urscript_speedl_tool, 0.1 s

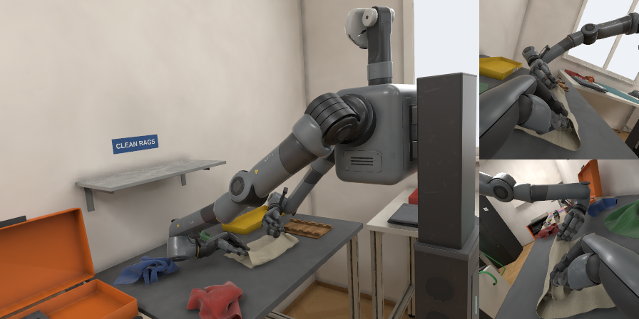R 125 451 1220, 40 42 -82, -88 -7 -47, 0, tips 15 43 124, 24 49 125, 6 55 127, -13 48 121. L -22 455 1060, 87 43 -24, -38 28 -88, 0, tips 16 -42 124, 24 -55 126, 6 -51 127, -13 -48 121. Base. Camera 502, -1 13 99, 100 8 0

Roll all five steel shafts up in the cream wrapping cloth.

speedl(in_tool([-0.002, -0.009, 0.014, 0.02, 0.05, -0.03]), a=5) # right
rq_move(255) # right
set_thumb([0.000, 0.000, 0.000]) # right
set_index([0.000, 0.000, 0.000]) # right
set_middle([0.000, 0.000, 0.000]) # right
set_ring([0.000, 0.000, 0.000]) # right
speedl(in_tool([-0.005, 0.009, 0.011, 0.00, 0.00, 0.00]), a=5) # left
rq_move(255) # left
set_thumb([0.000, 0.000, 0.000]) # left
set_index([0.000, 0.000, 0.000]) # left
set_middle([0.000, 0.000, 0.000]) # left
set_ring([0.000, 0.000, 0.000]) # left
set_base([0.000, 0.000, 0.00])
